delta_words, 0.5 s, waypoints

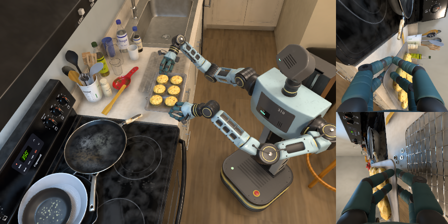R -102 963 1074, -45 47 -76, 16 88 44, 0, tips 19 -2 128, 19 10 132, -19 7 130, -19 -6 130. L -47 954 767, -78 50 37, -39 -86 32, 0, tips 19 7 130, 19 -6 130, -19 -15 132, -19 3 129. Camera 2001, -6 78 63, 100 8 0

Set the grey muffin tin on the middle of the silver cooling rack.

R right 17 down 55 away 76 tipaway 1t500518489i500457462m500462469r500537471 L right 16 down 56 away 76 cw 6 tipright 1t500499500i500502499m500507498r500500500
